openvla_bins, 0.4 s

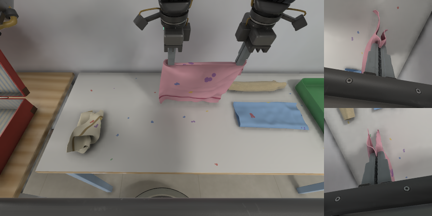R 249 -151 498, 0 53 85, 0 85 -53, 2. L 29 -153 499, 0 54 84, 0 -84 54, 2. Base. Head 0 55. Camera 567, 0 -57 -82

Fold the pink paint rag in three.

128 153 127 124 129 128 7 127 153 127 124 127 129 7 128 128 128 128 128
